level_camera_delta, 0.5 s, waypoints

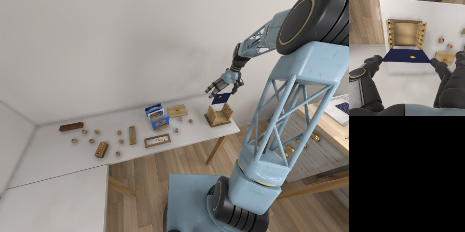R 347 588 683, -7 100 -3, -96 -8 -25, 128, tips 0 -77 176, 30 120 160, 0 74 178, -30 120 160. Camera 825, 0 78 63, 100 0 0

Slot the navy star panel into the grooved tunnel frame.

R503511500501500500497t500501500i500501500m500498500r500501500
